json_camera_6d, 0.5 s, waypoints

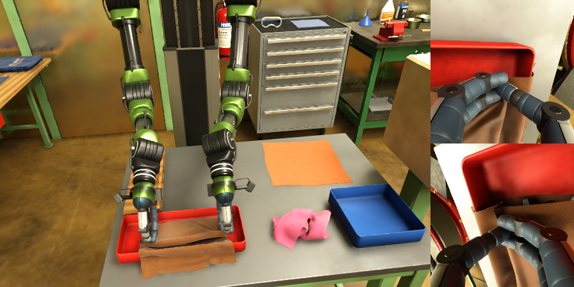R -177 253 848, 8 99 6, 5 -7 100, 0, tips 0 0 141, 12 3 144, -12 3 144. L 31 233 862, 8 98 20, 6 20 -98, 0, tips 0 2 141, 12 -2 144, -12 -7 145. Base. Camera 1560, -4 -84 -54
{"right": {"position": [-0.177, 0.253, 0.848], "rotation": [-0.995, 0.080, 0.053, 0.048, -0.068, 0.997], "gripper": 0.000, "thumb": [0.000, 0.000, 0.141], "index": [0.012, 0.003, 0.144], "middle": [-0.012, 0.003, 0.144]}, "left": {"position": [0.031, 0.233, 0.862], "rotation": [0.995, -0.092, 0.038, 0.055, 0.196, -0.979], "gripper": 0.000, "thumb": [0.000, 0.002, 0.141], "index": [0.012, -0.002, 0.144], "middle": [-0.012, -0.007, 0.145]}, "base": [0.000, 0.000, 0.000]}

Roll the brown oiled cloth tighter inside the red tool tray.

{"right": {"position": [-0.177, 0.263, 0.850], "rotation": [-0.995, 0.086, 0.053, 0.053, -0.002, 0.999], "gripper": 0.000, "thumb": [0.000, 0.012, 0.134], "index": [0.012, -0.008, 0.138], "middle": [-0.012, -0.009, 0.138]}, "left": {"position": [0.032, 0.242, 0.864], "rotation": [0.994, -0.099, 0.035, 0.049, 0.141, -0.989], "gripper": 0.000, "thumb": [0.000, -0.010, 0.134], "index": [0.012, 0.007, 0.139], "middle": [-0.012, 0.007, 0.138]}, "base": [0.000, 0.000, 0.000]}
